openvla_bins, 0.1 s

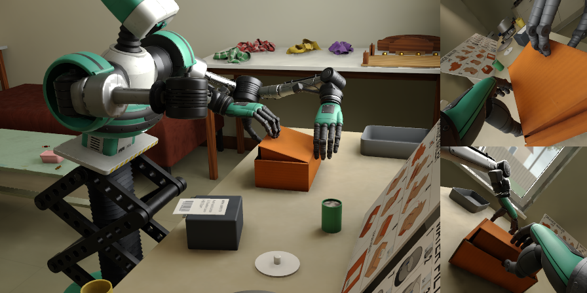R 135 -29 1418, 50 86 13, 79 -39 -47, 39, tips 15 22 124, 21 75 125, 4 76 125, -13 75 122, -28 76 109. L 288 13 1410, 0 98 21, 31 -20 93, 85, tips 16 4 125, 22 -96 125, 4 -97 125, -13 -96 122, -28 -97 106. Base. Camera 1311, -6 -94 -34

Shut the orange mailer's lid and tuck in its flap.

127 129 128 133 124 140 105 128 128 128 128 128 128 128 128 128 128 128 128 128 128 128 128 128 128 128 128 128 222 127 128 128 128 128 128 128 128 128 128 128 128 128 128 128 128 128 128
